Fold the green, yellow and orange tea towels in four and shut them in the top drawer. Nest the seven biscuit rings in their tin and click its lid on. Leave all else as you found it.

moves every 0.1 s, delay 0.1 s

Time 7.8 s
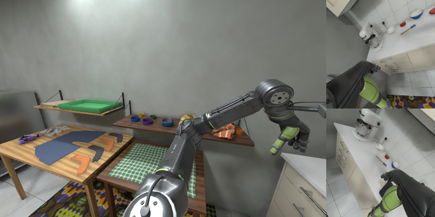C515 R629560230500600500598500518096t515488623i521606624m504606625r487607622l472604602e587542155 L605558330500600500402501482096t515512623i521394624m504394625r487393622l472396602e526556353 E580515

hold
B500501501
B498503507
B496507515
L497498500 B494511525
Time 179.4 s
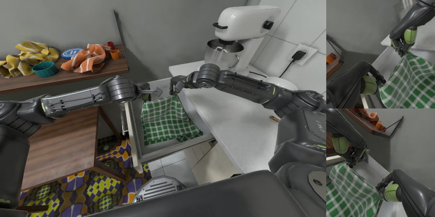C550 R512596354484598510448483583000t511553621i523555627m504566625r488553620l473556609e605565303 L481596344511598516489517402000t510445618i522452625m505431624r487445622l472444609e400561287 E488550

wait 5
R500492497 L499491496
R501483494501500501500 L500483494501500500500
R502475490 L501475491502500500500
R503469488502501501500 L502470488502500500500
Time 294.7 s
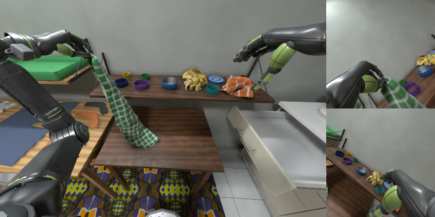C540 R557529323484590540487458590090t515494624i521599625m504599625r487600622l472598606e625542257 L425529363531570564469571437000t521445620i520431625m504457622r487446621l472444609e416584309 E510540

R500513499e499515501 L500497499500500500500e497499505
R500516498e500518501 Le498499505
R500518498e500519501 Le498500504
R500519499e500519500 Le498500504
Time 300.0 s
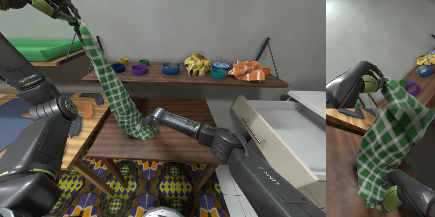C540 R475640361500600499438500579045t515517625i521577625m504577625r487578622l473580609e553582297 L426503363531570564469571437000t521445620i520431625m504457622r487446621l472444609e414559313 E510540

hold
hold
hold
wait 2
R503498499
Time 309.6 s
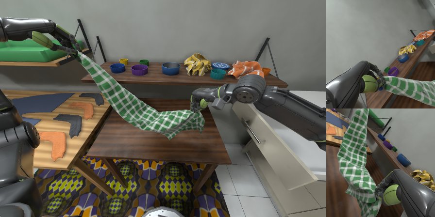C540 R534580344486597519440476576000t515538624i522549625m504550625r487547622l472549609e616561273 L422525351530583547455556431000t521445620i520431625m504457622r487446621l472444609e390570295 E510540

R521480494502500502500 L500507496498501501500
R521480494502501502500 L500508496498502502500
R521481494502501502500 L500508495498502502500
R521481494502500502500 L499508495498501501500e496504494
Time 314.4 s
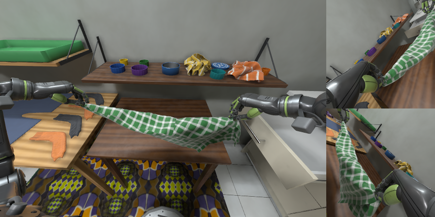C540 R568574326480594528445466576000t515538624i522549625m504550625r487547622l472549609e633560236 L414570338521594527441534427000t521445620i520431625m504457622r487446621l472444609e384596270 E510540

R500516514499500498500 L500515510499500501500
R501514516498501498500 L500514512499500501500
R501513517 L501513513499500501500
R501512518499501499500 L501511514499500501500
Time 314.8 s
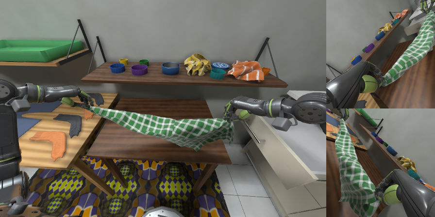C540 R568583333482595525445469577000t515538624i522549625m504550625r487547622l472549609e632562241 L414578343520595525440531426000t521445620i520431625m504457622r487446621l472444609e385598269 E510540

R502511518 L501510514499500501500
R502511518499501499500 L501511513499500502500
R502512518 L501511513
R502512517499500499500 L501510513499500501500
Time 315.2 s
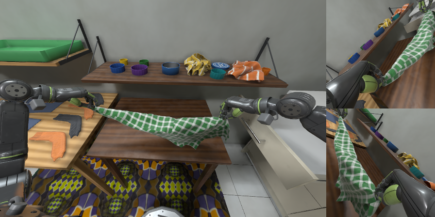C540 R568588341483596524445471578000t515538624i522549625m504550625r487547622l472549609e630565248 L414583349518596523440529426000t521445620i520431625m504457622r487446621l472444609e386598271 E510540

R502512517499501499500 L501511513
R501512517499501499500 L501510512
R501513516 L502510511500499501500
R501513516500501499500 L502510511
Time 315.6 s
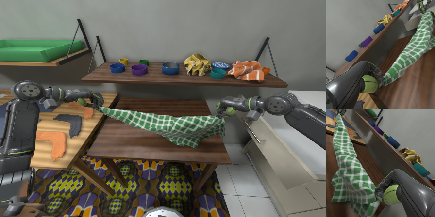C540 R569594349485596522445473579000t515538624i522549625m504550625r487547622l472549609e627568254 L415588355517596521439527425000t521445620i520431625m504457622r487446621l472444609e387598273 E510540

R501514515499501499500e493503513 L502510510
R501515515e493503512 L502510510500500500500
R501515515500501499500 L502510510
R501516514 L501509509
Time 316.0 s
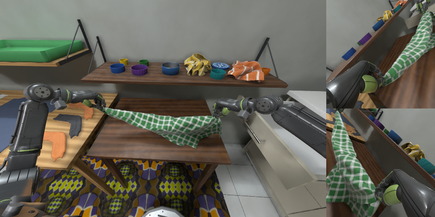C540 R569601357486597521446475580000t515538624i522549625m504550625r487547622l472549609e624570260 L415594360516596521440526425000t521445620i520431625m504457622r487446621l472444609e388599275 E510540

R501515514500501500500 L502509508
R501516513499501500500 L502509508
R501517513499501499500 L502509508
R501517513 L502508508
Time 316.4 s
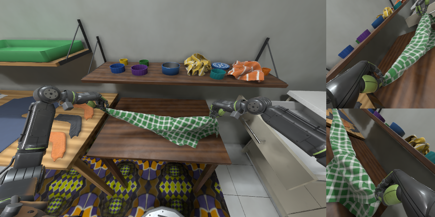C540 R569609363487597520447476581000t515538624i522550625m504550625r487547622l472549609e620573265 L416598365516596521440526425000t521445620i520431625m504457622r487446621l472444609e390600276 E510540

R501516513500501499500 L502509507
R501516513 L502509507
R501517513500501500500 L502509508
R501517513500501500500 L503509508
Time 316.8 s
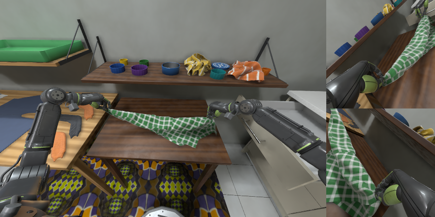C540 R569616369488597519447477582000t515538624i522550625m504550625r487547622l472549609e616576269 L417603368516596521439526425000t521445620i520431625m504457622r487446621l472444609e392601278 E510540

R501516513500501499500 L502508508
R501516513 L502508508
R500517513499501500500 L502509507
R500515512499501500500 L502508506
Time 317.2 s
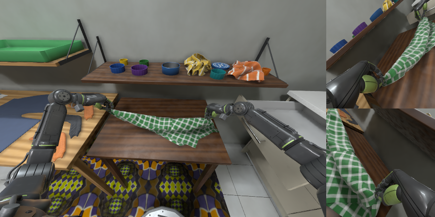C540 R570624375489598519448478583000t515538624i522550625m504550625r487547622l472549609e611580274 L418607372516596521439526425000t521445620i520431625m504457622r487446621l472444609e394602279 E510540

R501513510 L502507506
R501510508 L502505505
R501507505500501499500 L501503503
R501503502
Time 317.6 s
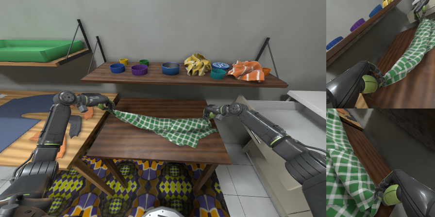C540 R569630380489598518449479583000t515538624i522550625m504550625r487547622l472549609e605583278 L418610375516596521439526425000t521445620i520431625m504457622r487446621l472444609e396602281 E510540

R501500500 L501499499
hold
L501499499
hold
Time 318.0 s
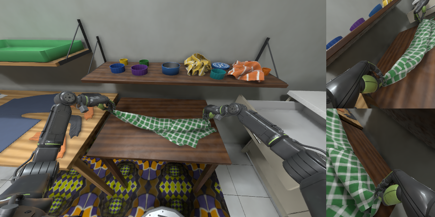C540 R570631380490598518449480584000t515538624i522550625m504550625r487547622l472549609e604583279 L418611375516596521439526425000t521445620i520431625m504457622r487446621l472444609e396603281 E510540

hold
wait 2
R499505499t503528487i497484493m501494497r500502500l500502500
R498511499t501511495i499499498m500505499r500506499l499507501
R497514498t500492499i500515500m500518501r500517500l499519501
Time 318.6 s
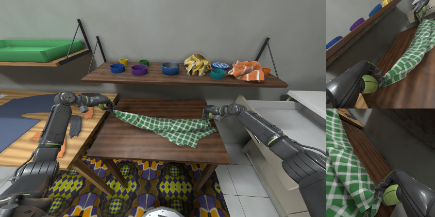C540 R569633380490598518449480584000t515538624i523549625m504550625r487548622l472550609e604583279 L418611375516596521439526425000t521445620i520431625m504457622r487446621l472444609e396603281 E510540

R498512498t500484500i499520500m500514500r500518500l500520500
R499507499t500480501i498517500m500516500r500518500l501513499e498501501
Rt500489501i499510500m500508500r501509500l501507499
Rr500505500l501504500
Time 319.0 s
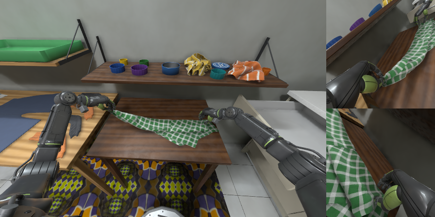C540 R568637380490598518449480584031t515523624i521569625m504569625r487569622l472570609e602585279 L418611375516596521439526425000t521445620i520431625m504457622r487446621l472444609e396602281 E510540

Rr500502500
Rt500501500
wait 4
R501494495500499501500
R501488491500497501500
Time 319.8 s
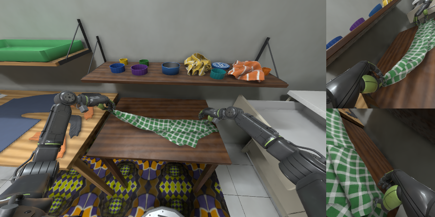C540 R568637380490598518449480584034t515522624i521572625m504572625r487572622l473574610e602585279 L418611375516596521439526425000t521445620i520431625m504457622r487446621l472444609e396603281 E510540

R502482487500496500500
R501478483500495500500
R498479479500493500500
R493482476500492499500
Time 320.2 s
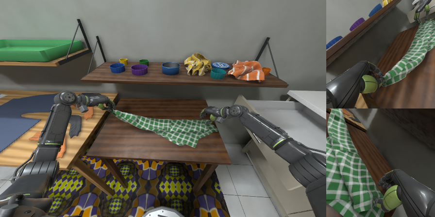C540 R569630375489598517445479581034t515522624i521572625m504572625r487572622l473574610e608582275 L418611375516596521439526425000t521445620i520431625m504457622r487446621l472444609e396603281 E510540

R487488473499491497500
R484493472499490496500
R482496472499489496500
R481497473499489496500e506494495
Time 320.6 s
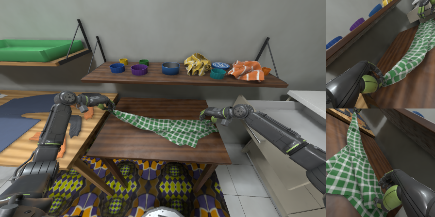C540 R564625365491598516434482573034t515522624i521572625m504572625r487572622l473574610e613580270 L418611376516596521439526425000t521445620i520431625m504457622r487446621l472444609e396603281 E510540

R482497473498490496500
R482496473499490496500
R482497472499490496500
R481498473499490496500
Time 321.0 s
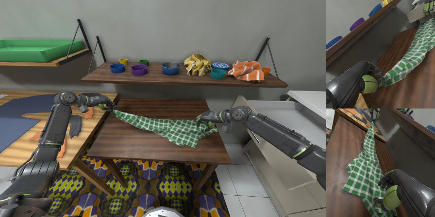C540 R556624353495599513422488562034t515522624i521572625m504572625r487572622l473574610e616579268 L418611376516596521439526425000t521445620i520431625m504457622r487446621l472444609e396603281 E510540

R480503478499490496500
R481508484500490495500
R482513489501491494500
R484515493501492495500
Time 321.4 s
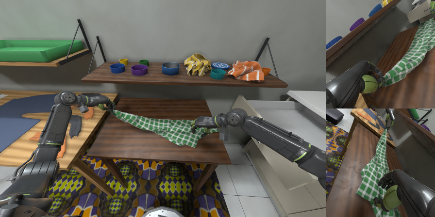C540 R548626344500599512413494550034t515522624i521572625m504572625r487572622l473574610e616579268 L418611376516596521439526425000t521445620i520431625m504457622r487446621l472444609e396603281 E510540

R488513495501494496500
R492509497501495497500
R496504497
hold
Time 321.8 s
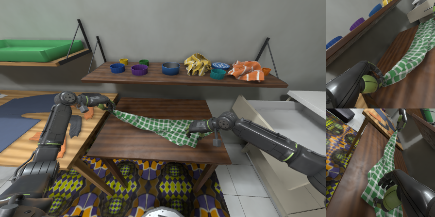C540 R542632342506599514409500541034t515522624i521572625m504572625r487572622l473574610e613581271 L418611376516596521439526425000t521445620i520431625m504457622r487446621l472444609e396603281 E510540

R500499499501500500500
hold
hold
R500506500500501500500
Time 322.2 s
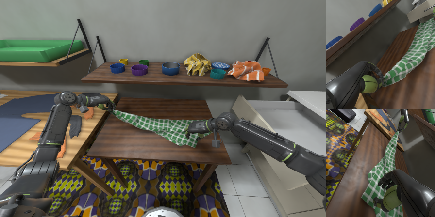C540 R542632342506599515408500540034t515522624i521572625m504572625r487572622l473574610e613581271 L418611376516596521439526425000t521445620i520431625m504457622r487446621l472444609e396603281 E510540

R499513500500502500500
R499516500
R500515501500502500500
R500515500e497504502
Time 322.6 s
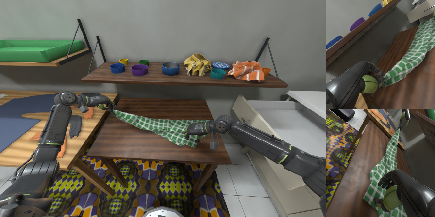C540 R541637342506599514409500542034t515522624i521572625m504572625r487572622l473574610e612583271 L418611376516596521439526425000t521445620i520431625m504457622r487446621l472444609e396603281 E510540

R499514500500501500500
R500508500500501500500
hold
R500499499
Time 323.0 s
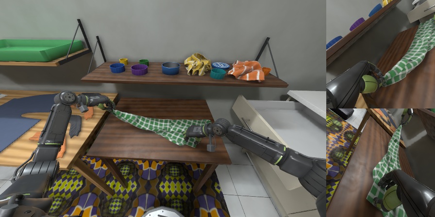C540 R541642343507599514410500544034t515522624i521572625m504572625r487572622l473574610e610585272 L418611376516596521439526425000t521445620i520431625m504457622r487446621l472444609e396602281 E510540

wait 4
R501498500
hold
R501499499
hold
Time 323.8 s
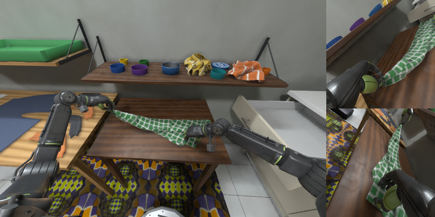C540 R541642343507599514410500544034t515522624i521572625m504572625r487572622l473574610e610585272 L418611376516596521439526425000t521445620i520431625m504457622r487446621l472444609e396602281 E510540

hold
R501500499
R501501499
R501502500
R500503500
R500503499
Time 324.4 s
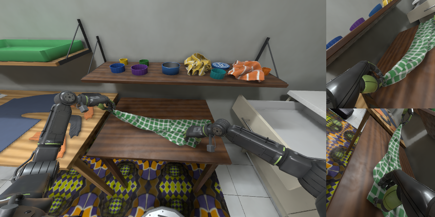C540 R541643343507599514410500544034t515522624i521572625m504572625r487572622l473574610e610585272 L418611376516596521439526425000t521445620i520431625m504457622r487446621l472444609e396602281 E510540

R501503499
hold
R502503499
hold
hold
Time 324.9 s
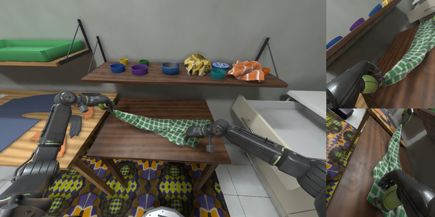C540 R541643343506599514410499544034t515522624i521570625m504572625r487572622l473574610e610586272 L418611376516596521439527425000t521445620i520431625m504457622r487446621l472444609e396603282 E510540

Ri500502501
hold
Ri500503501
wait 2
Rt500505500i500496500m500495500r500495500l500497500
hold
Ri500495500m500494500r500495500l500496500
Rt500504500i500495500m500494500r500495500l500495500
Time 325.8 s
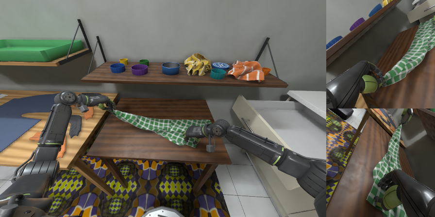C540 R541643344506599514410499544026t515526624i521568625m504567625r487568622l473571610e610586272 L419611376516596521439526425000t521445620i520431625m504457622r487446621l472444609e396602282 E510540

R503504498t500504500i500495500m500494500r500495500l500495500
Rt500504500i500495500m500494500r500495500l500494500
Rt500504500i500494500m500494500r500495500l500494499
R503504498t500504500i500494500m500494500r500495500l500494499
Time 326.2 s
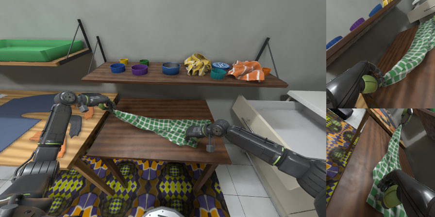C540 R541643344506599515410499544016t515531624i521564626m504560626r487562622l472564610e610586272 L419611376516596521439527425000t521445620i520431625m504457622r487446621l472444609e396603282 E510540

Rt500504500m500494500r500495500l500494500
Rt500504500i501500499m500494499r500494500
Rt499504500m500494499r500494500l500495500
R503503498t499504500m500495500r500494500l500494500
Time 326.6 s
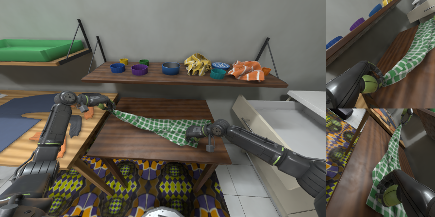C540 R541643344506599515410499544006t516536624i521561625m504552625r487555622l472557609e610586272 L419611376516596521439526425000t521445620i520431625m504457622r487446621l472444609e396603282 E510540

Rt500504500i500501500m500495500r500494500l500495500
R502503497t500505500i500501500r500495500l500495500
R502504498t500505500l500496500
Rt500506500i500502501
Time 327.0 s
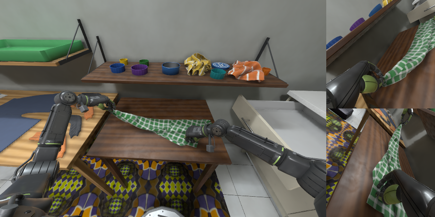C540 R541643344506599514410499544000t515540625i521562625m504547625r487548622l472551609e610586272 L419611376516596521439526425000t521445620i520431625m504457622r487446621l472444609e396603282 E510540

Rt500506500
R502503498r500503500l501502500
Rt501514494i500495498m501495497r500502500
Rt503528488i500487496m501492496r500500499l501500500
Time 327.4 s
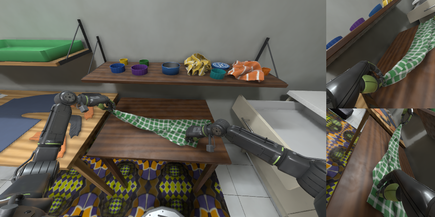C540 R541643344506599514410499544000t515543626i521563625m504548626r487548622l472550609e610586272 L418611376516596521439526425000t521445620i520431625m504457622r487446621l472444609e396603282 E510540

Rt504534483i499482494m501490494r500498500l500499500
Rt503526486i499485495
hold
R501503498m501494497
